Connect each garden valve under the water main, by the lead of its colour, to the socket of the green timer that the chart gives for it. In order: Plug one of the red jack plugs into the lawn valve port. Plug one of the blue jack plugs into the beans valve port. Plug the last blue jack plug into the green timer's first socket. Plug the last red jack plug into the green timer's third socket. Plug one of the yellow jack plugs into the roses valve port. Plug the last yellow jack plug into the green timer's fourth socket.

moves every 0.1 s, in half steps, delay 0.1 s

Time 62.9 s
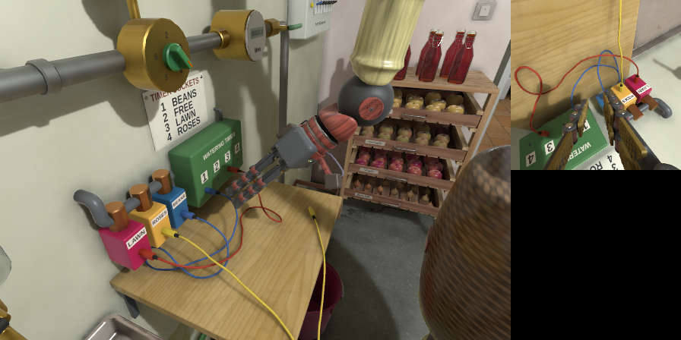C531 R496582364427567516444456430028e563433348

R589490547495548494500
R580496543487546481500
R571500538482540470500
R563502533478536465500
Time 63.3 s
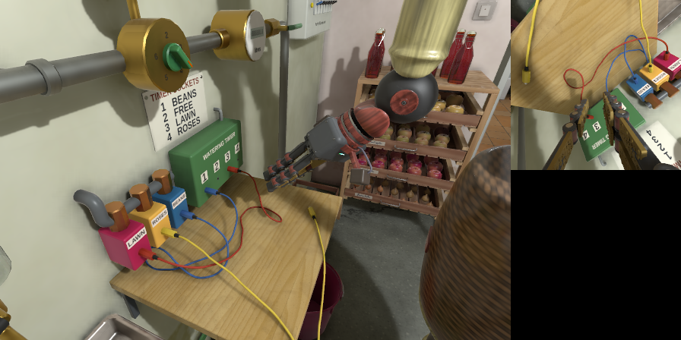C531 R514582373444577532420460455028e571426345

R556502528478532462500
R550504523481528464500e509476509
R539506518485522470500
R532506513490518476500
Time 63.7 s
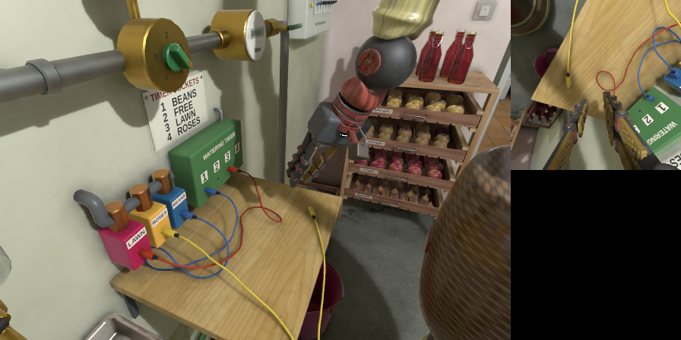C531 R524583378472591529405478477028e574420347

R530510514492516477500
R528518515492516480500
R528544513492514480500
R526568509492510480500
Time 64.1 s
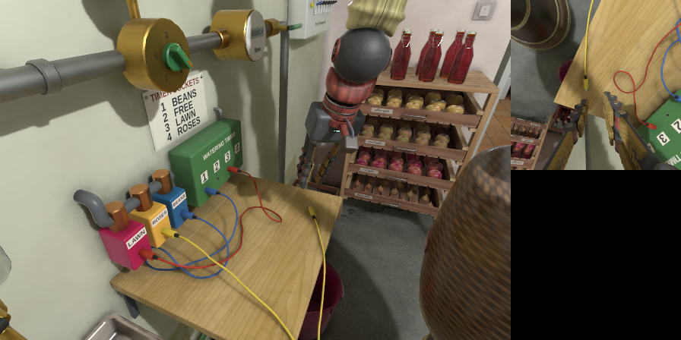C531 R530588381490596525401493489028e564421353

R517578504493506485500
R508572503496502492500
R504554501
R503536500
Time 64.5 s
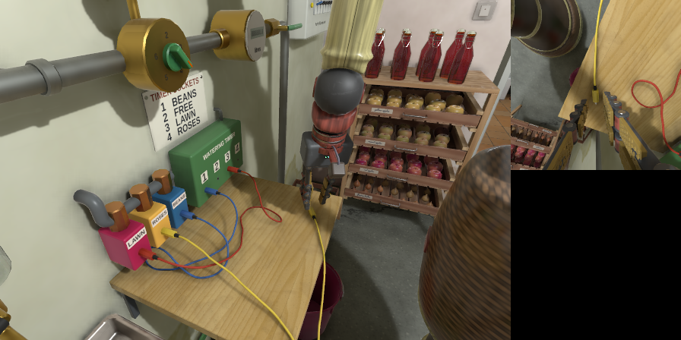C531 R532604381499598522400501491028e550433359

R503516500
hold
R503498500500500500500
hold
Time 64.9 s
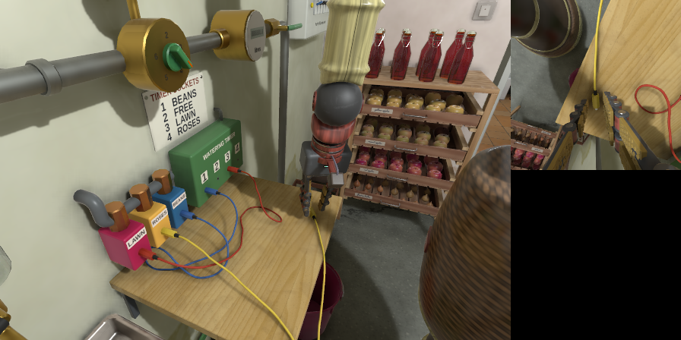C531 R532606381498597522400500491028e549435360

hold
R503510500
R503520500499498502500
R503522500
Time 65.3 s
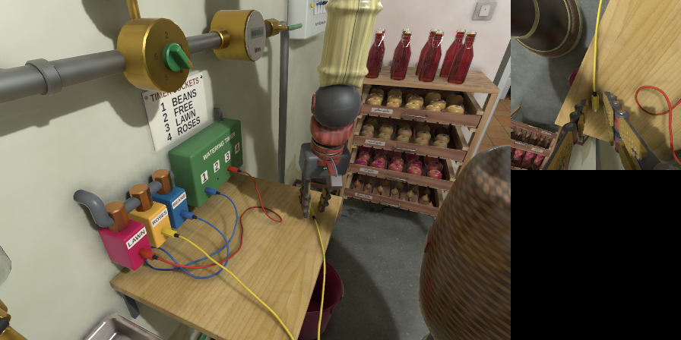C531 R532609381498598522400500491028e547438360

R504516501
R504510501
hold
R503502500500500500472
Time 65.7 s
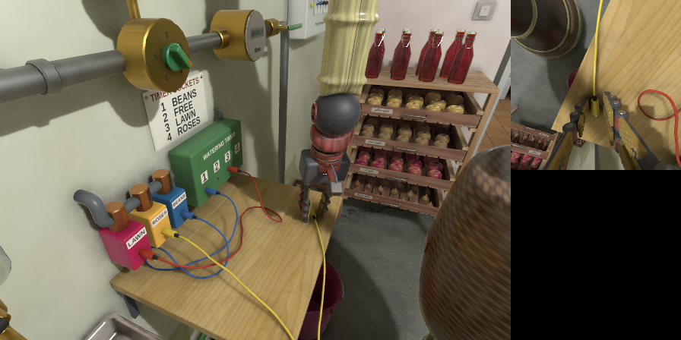C531 R532611381498598522400500491028e546440361

hold
hold
hold
hold
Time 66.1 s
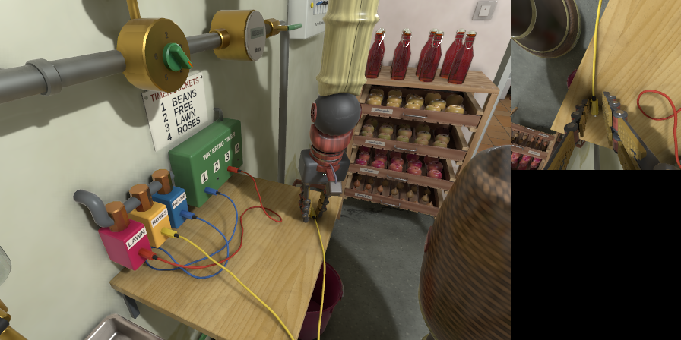C531 R531611381498598521400500491015e546440361

hold
R507500500
hold
hold
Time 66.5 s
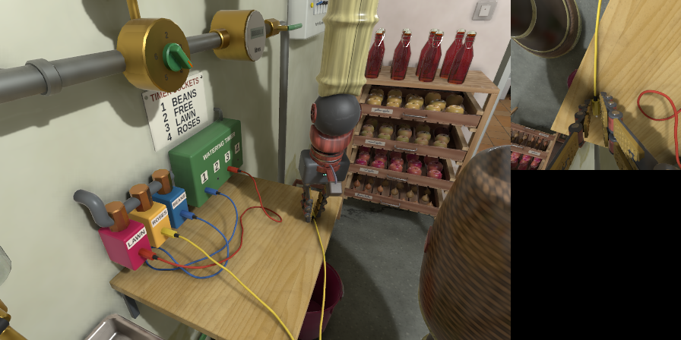C531 R531611381498598522400500491014e546440361

hold
hold
hold
R504480501501498498500
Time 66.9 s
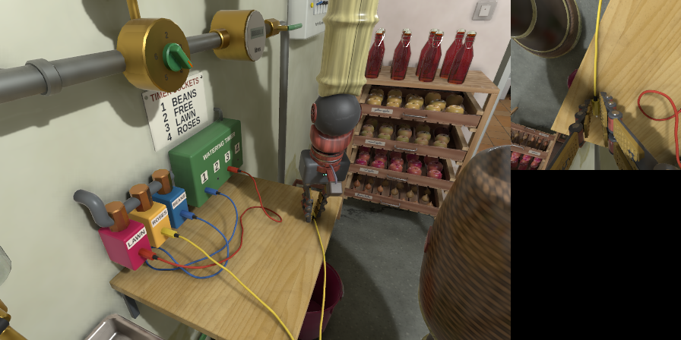C531 R532611381498598522400500490014e546440361

R502458504
R491450513503490495500
R483454524507480490500
R470458535510470485500
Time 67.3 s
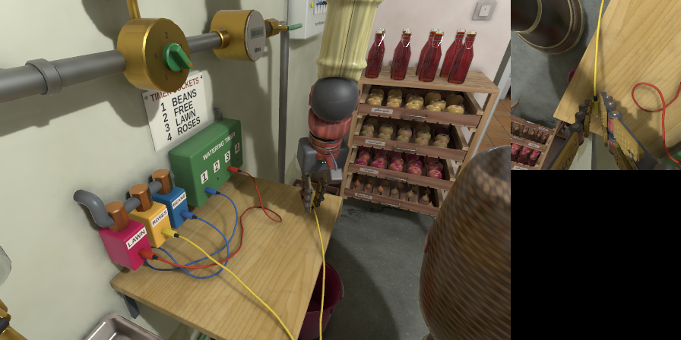C531 R528601385500597525402505480014e550433359

R464458540513464482500
R460458545515458479500
R457460550516454477500
R452468554516454477500
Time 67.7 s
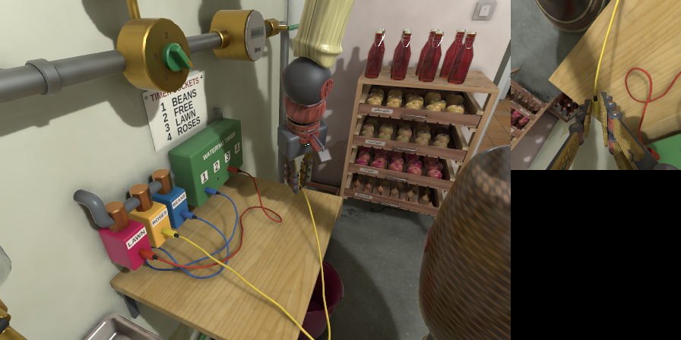C531 R520594394505594535413521456014e551431357

R450478556516454477500
R452490554516452477500
R452498554518452478500
R454504553517454480500
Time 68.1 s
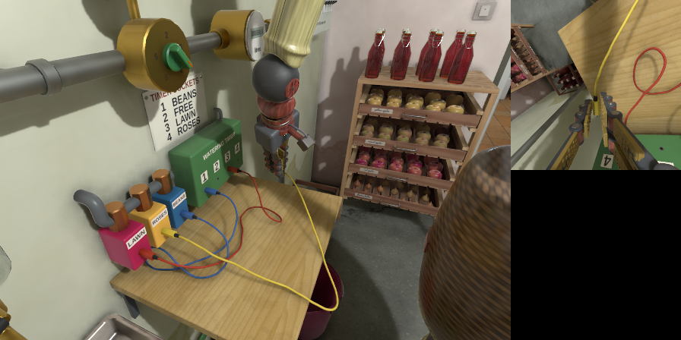C531 R507592407506587549441543431014e546435358

R457508550516456482500
R456510545513464485500
R452508539511474488500
R456506530505486493500
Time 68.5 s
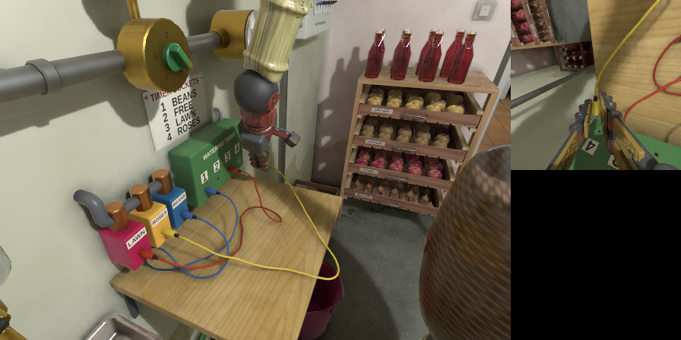C531 R498594415504582556462553424014e540443360

R466504520501494498500
R482500512
hold
hold
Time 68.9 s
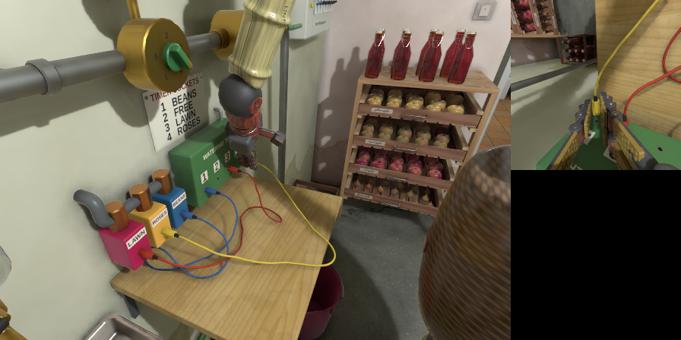C531 R493595418503582557465554424014e538445361

hold
hold
R495498504
R491496506500498500500
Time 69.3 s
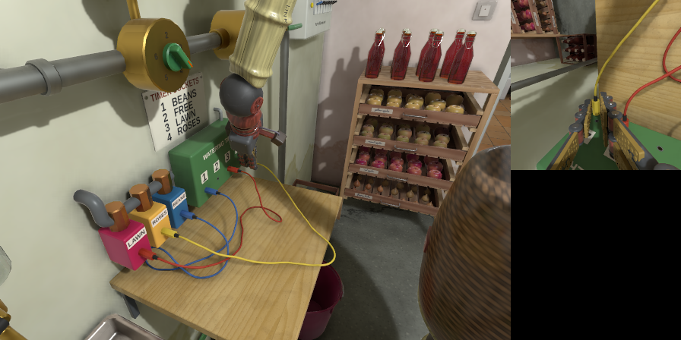C531 R493595418503582557465554424014e538446361

R491496506
R495496504
R498496503
R498496503
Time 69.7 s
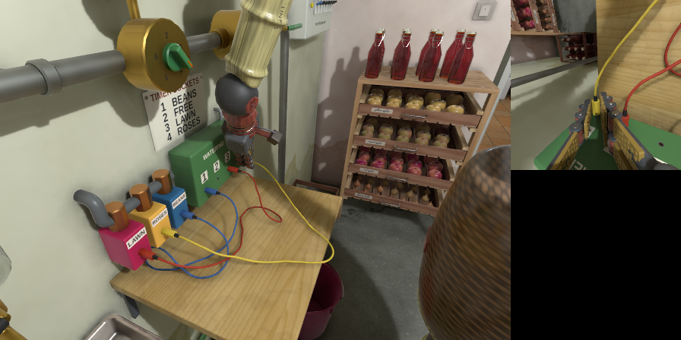C531 R491595419503582557465554423014e537446362

R496496502
R493494503
R495494504
hold
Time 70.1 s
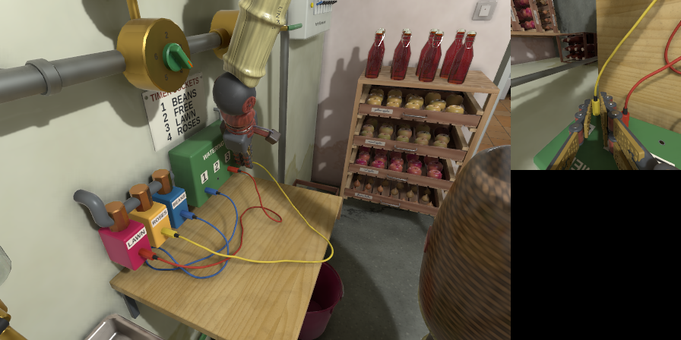C531 R490595419503582557465554423014e537447362

hold
R492494504502498504500
R487494505
R483492507502498504500
R479490509
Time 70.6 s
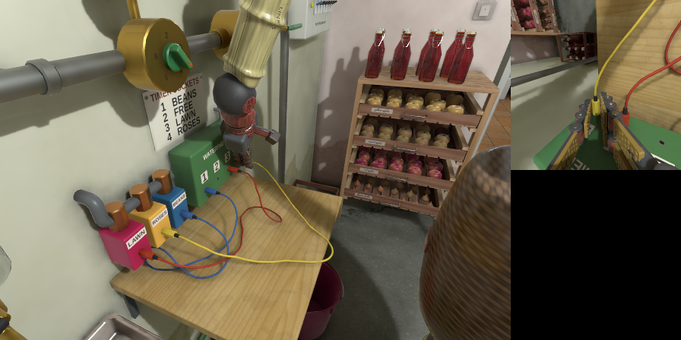C531 R490595419503582557465554424014e536447362

R477488511503496507500
R473486513
R471486513
R467484516504496508500
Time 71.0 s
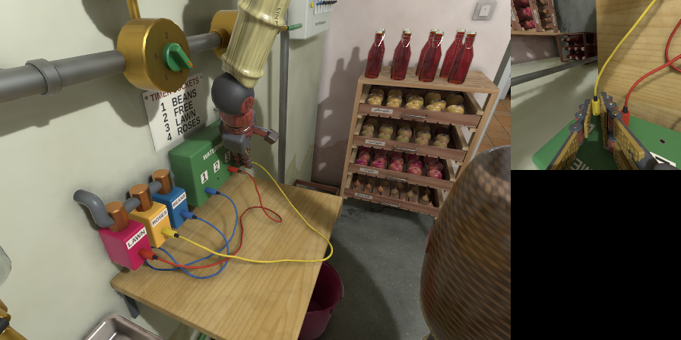C531 R489595420504582557466554423014e536448362

hold
hold
R488490506503498507500
R499496502500500503500
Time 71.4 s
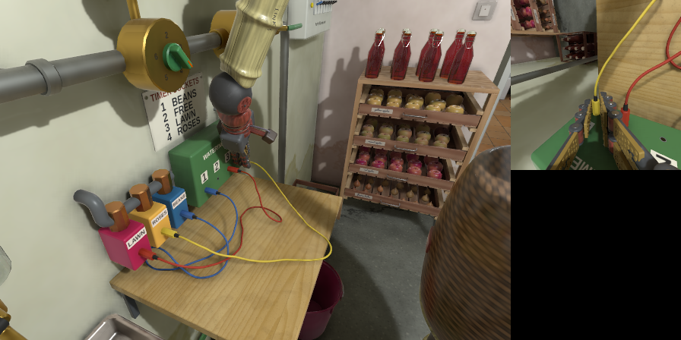C531 R488595420503582557465554423014e536448362

R506498499
R507498497
R508498499
hold
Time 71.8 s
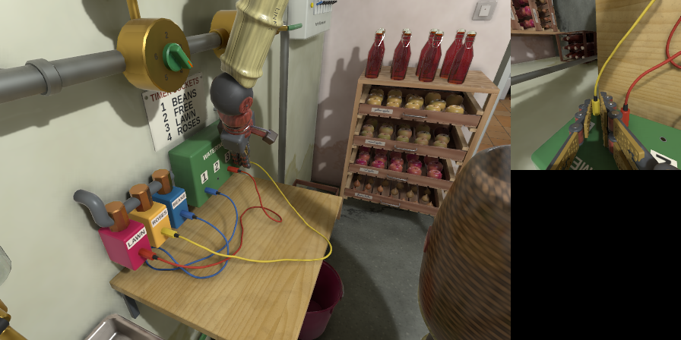C531 R488595420503582557465554424014e536447362

hold
R503498500500500500511
R500498500
hold
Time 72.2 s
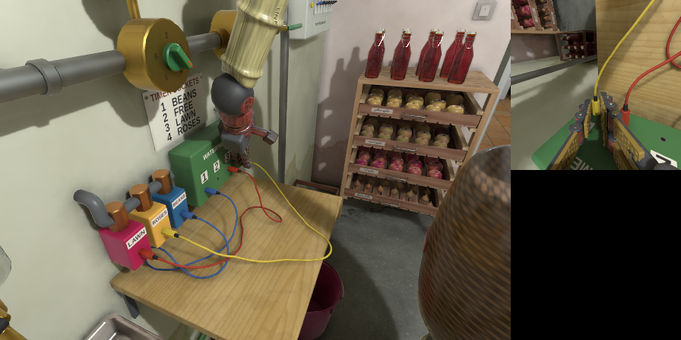C531 R488595420502582557465554424014e536447362

hold
hold
hold
R500496503500500500500
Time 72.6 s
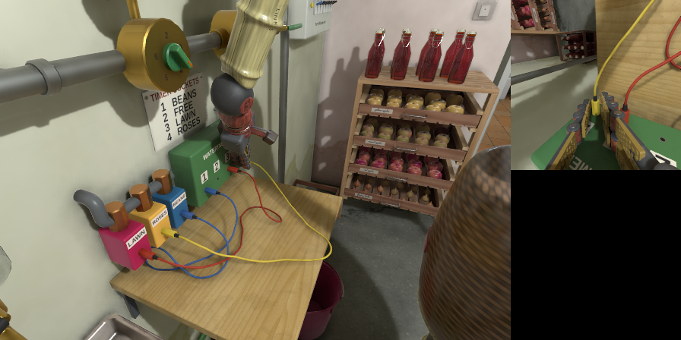C531 R488595420503582557465554424024e536447362

hold
hold
R511484488
R521470474500500500525
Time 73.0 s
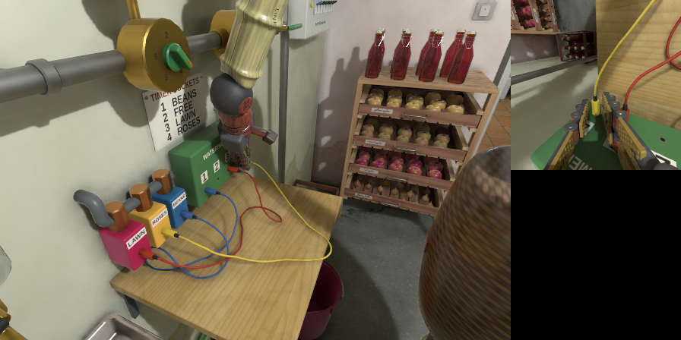C531 R489594419503582557465554424025e537446361

R541466463
R555470461499500504540
R567468462500494514540
R576464463498490523540
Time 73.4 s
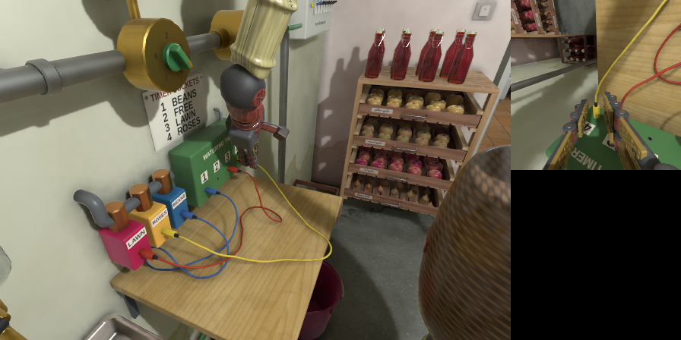C531 R497589412500582557465553423034e544436356

R577464464497488528540
R569466468495488528540
R560470474496488526540
R547478479496490522540
